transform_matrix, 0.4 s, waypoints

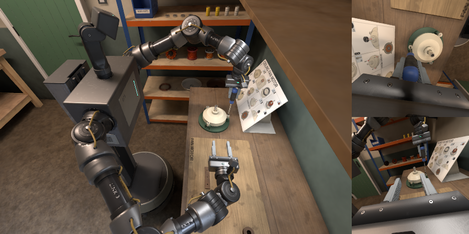R 550 -149 1010, 0 100 -1, 100 0 0, 50. L 645 177 1018, 1 0 -100, -99 10 -1, 29. Base. Camera 421 -573 1628, -10 68 -73, 99 10 -4
right matrix: 0.000 1.000 -0.002 0.550 0.006 0.002 1.000 -0.149 1.000 0.000 -0.006 1.010; gripper: 0.050
left matrix: -0.100 -0.995 0.006 0.645 -0.995 0.100 0.000 0.177 0.000 -0.006 -1.000 1.018; gripper: 0.029
base: 0.000 0.000 0.000

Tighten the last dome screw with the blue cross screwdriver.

right matrix: 0.000 1.000 -0.002 0.551 0.006 0.002 1.000 -0.149 1.000 0.000 -0.006 1.010
left matrix: 0.288 -0.958 0.004 0.645 -0.958 -0.288 -0.001 0.177 0.002 -0.004 -1.000 1.023; gripper: 0.000
